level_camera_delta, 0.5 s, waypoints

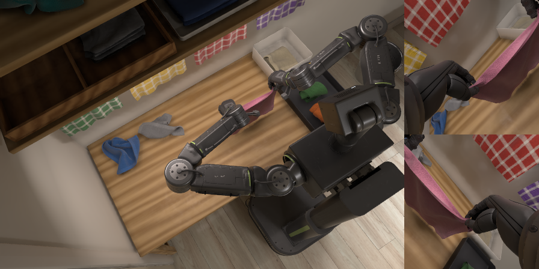R 187 1204 671, 0 100 0, -68 0 73, 0, tips 15 37 103, 20 49 107, 5 45 106, -11 38 103, -23 40 92. L 4 1205 562, 0 100 0, 32 0 -95, 3, tips 15 -33 103, 17 -49 105, 4 -49 105, -10 -43 102, -24 -45 91. Base. Camera 2288, -9 93 36, 100 10 0

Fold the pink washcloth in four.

R494535512506508505500t502526485i496477489m500488493r500500500l500500500 L492535511508492502497t499490496i500509497m500503499r500500500l500500500
